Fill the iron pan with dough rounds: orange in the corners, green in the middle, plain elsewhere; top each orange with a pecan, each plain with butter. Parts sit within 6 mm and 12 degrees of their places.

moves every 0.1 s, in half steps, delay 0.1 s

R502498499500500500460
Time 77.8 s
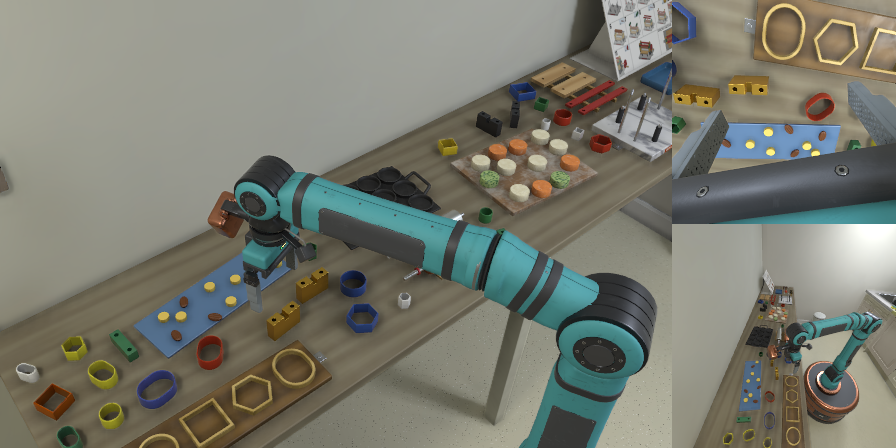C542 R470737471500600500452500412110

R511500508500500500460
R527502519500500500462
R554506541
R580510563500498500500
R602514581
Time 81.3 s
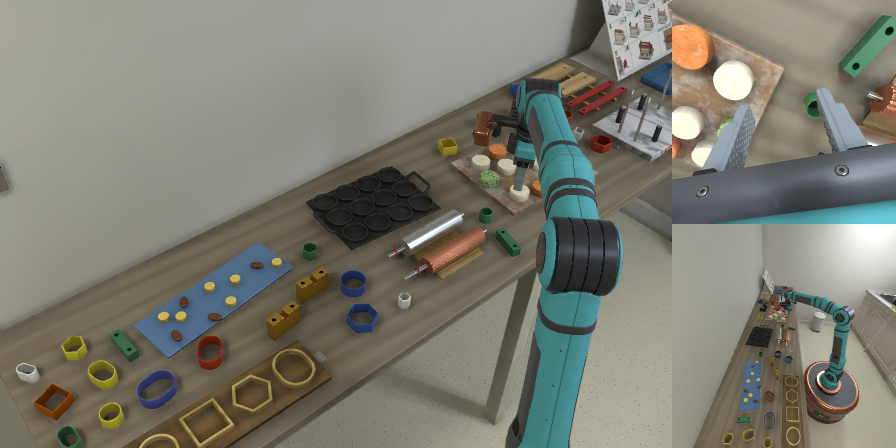C542 R613768588500600500468500405057

R612550589502496499500
R594552574500496500500
R572550554
R544538532
R523522514
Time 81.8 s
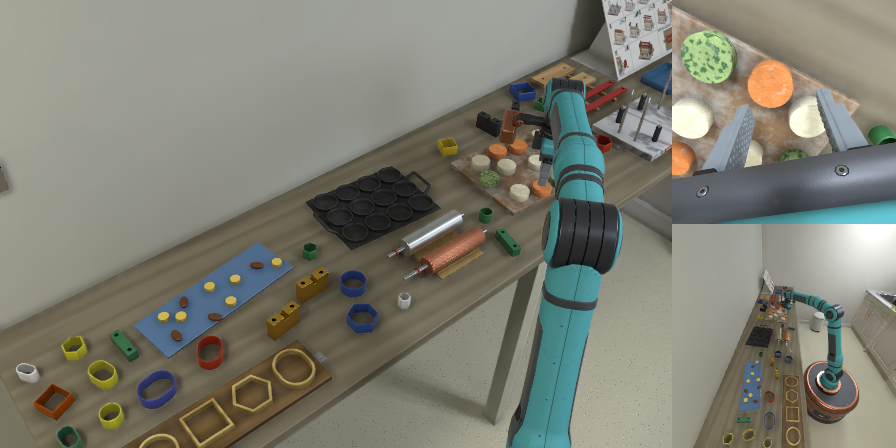C542 R632778603499600499470499404057

hold
hold
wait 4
R501494496
hold
hold
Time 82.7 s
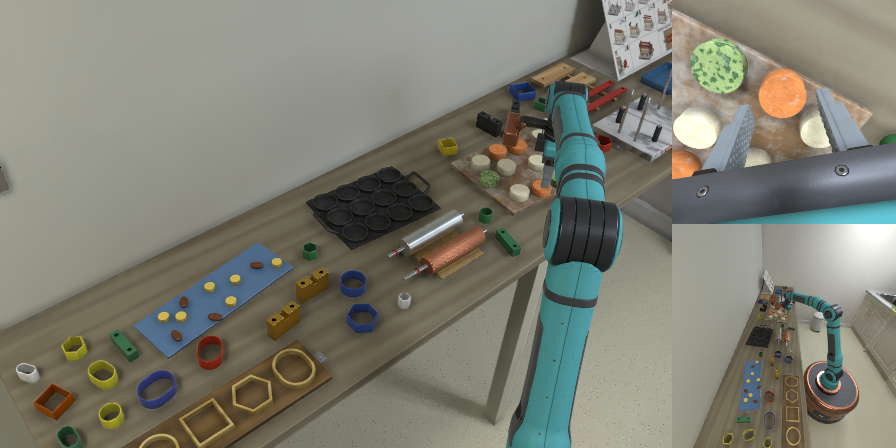C542 R633780604500600500470500404057

hold
R499498498
R498504501
R497510503
R497516503
R499518503
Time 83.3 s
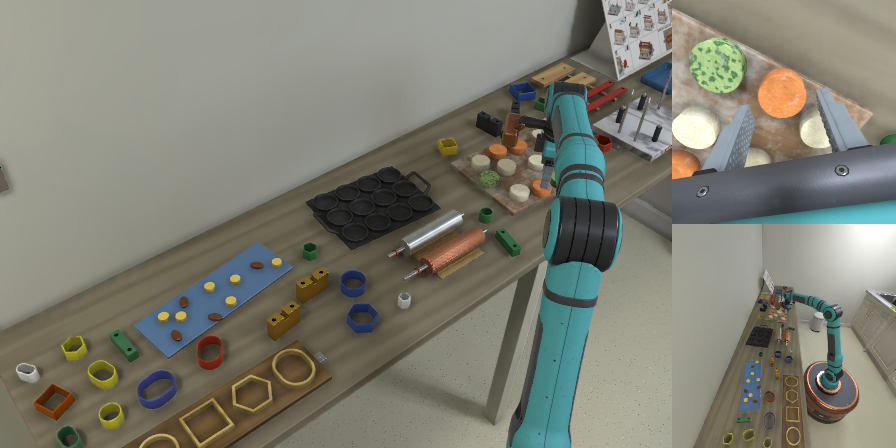C542 R633781605500600500471499404057

R500524500502500499500
R499528498
R499530498
R499524498
R501516497
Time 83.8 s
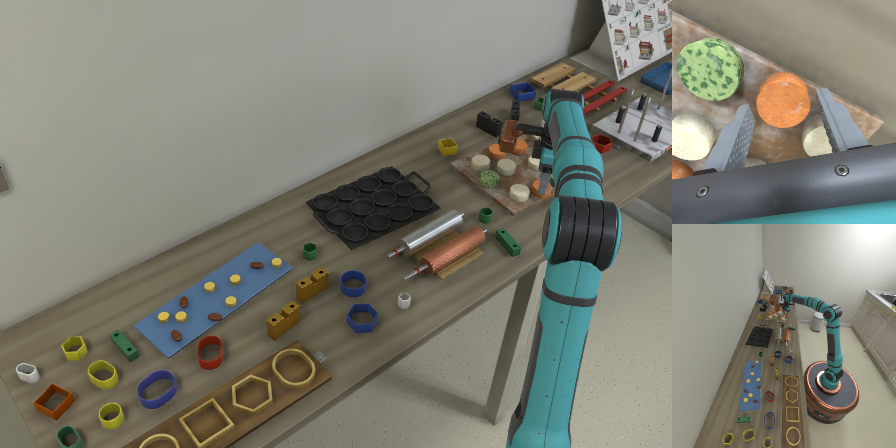C542 R633787605500600500471500404057

hold
hold
R501498497500500500490
hold
hold
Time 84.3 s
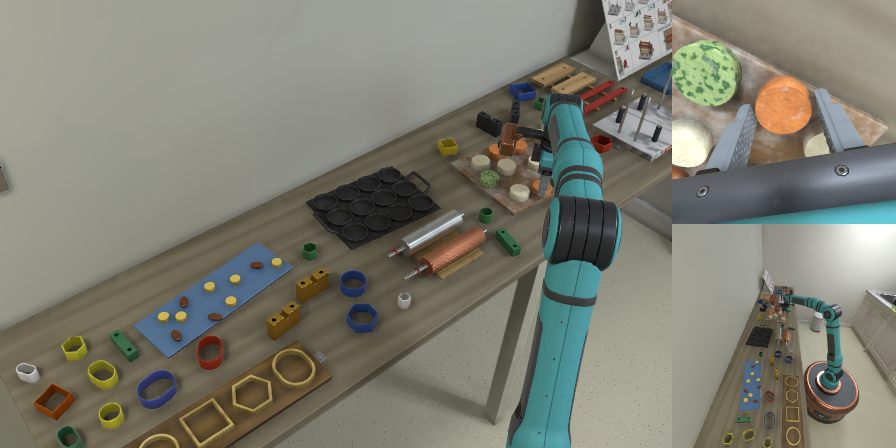C542 R633788605500600500471500404049

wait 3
R499478498
R495458497
R471434494
R440422489
R405432483
